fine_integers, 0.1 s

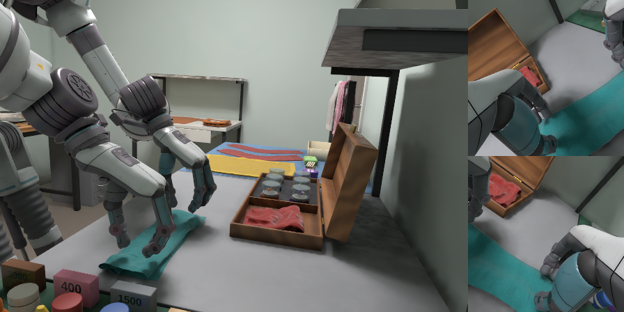R 478 -346 831, 0 0 -100, 99 -14 0, 31, tips 22 32 153, 30 83 154, 6 84 154. L 517 -156 831, 0 -1 -100, -97 23 0, 31, tips 21 -33 153, 30 -84 155, 6 -84 154. Camera 648 -844 1096, -3 98 -22, 100 5 6
47759,-34579,83074,-23755,-20540,-42,3078,2157,3231,15297,2986,8330,15442,555,8368,15429,51657,-15630,83114,19434,-24625,84,3096,2130,-3254,15317,2993,-8378,15454,562,-8402,15399

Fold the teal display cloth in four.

48208,-34733,81874,-23685,-20476,82,3078,2151,3281,15322,2987,8352,15447,555,8376,15435,52205,-15732,81914,19416,-24595,59,3095,2132,-3269,15360,2996,-8370,15456,558,-8410,15395
